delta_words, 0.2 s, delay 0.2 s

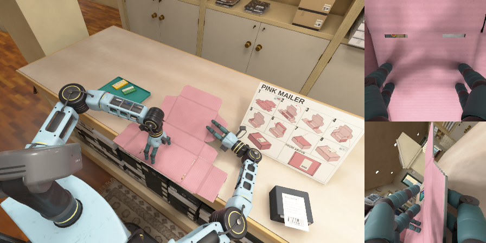R 155 705 592, -69 -9 72, 38 80 46, 21, tips 19 -16 131, 19 22 133, -19 21 133, -19 -16 132. L -96 786 509, 0 100 1, 55 -1 84, 105, tips 19 61 131, 19 -61 131, -19 -62 130, -19 61 131. Base. Camera 1701, 2 75 66, 100 -2 0

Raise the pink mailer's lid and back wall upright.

R left 13 up 46 near 14 tipaway 9 ccw 10 tipright 13 close 7t500500500i500494499m500494498r500500500 L down 7 tipaway 0 open 1t500499500i500498500m500501500r500497501 B500500500
